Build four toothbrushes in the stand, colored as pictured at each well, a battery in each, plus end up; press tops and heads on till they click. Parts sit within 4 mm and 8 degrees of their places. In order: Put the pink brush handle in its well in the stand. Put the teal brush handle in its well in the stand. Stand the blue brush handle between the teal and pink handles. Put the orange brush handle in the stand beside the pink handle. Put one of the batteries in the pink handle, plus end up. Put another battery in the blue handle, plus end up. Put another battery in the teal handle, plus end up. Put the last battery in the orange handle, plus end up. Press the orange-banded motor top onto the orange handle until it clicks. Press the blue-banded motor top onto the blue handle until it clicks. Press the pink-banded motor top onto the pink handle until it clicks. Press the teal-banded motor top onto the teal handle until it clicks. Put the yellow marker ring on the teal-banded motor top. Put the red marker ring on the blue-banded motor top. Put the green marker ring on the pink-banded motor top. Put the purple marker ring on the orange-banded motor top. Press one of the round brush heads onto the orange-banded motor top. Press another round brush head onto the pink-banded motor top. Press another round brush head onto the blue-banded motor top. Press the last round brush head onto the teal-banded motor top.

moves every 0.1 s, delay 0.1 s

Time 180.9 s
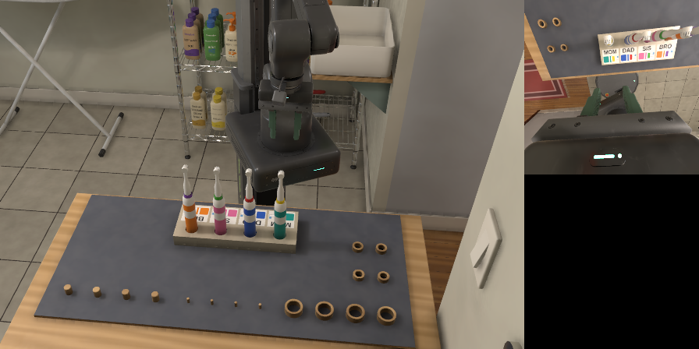C541 R513693500500600500401500510040e515597585

done
